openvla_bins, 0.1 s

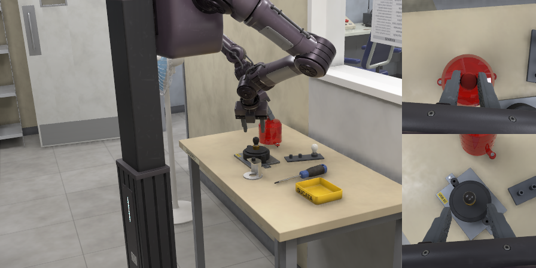R 193 -20 1859, 17 66 74, 97 3 -25, 52. L 274 -73 2037, 51 79 34, 17 29 -94, 25. Base. Camera 1476, -5 -95 -31

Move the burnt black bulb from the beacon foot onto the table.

130 134 135 129 128 127 121 128 128 128 128 128 128 1 128 128 128
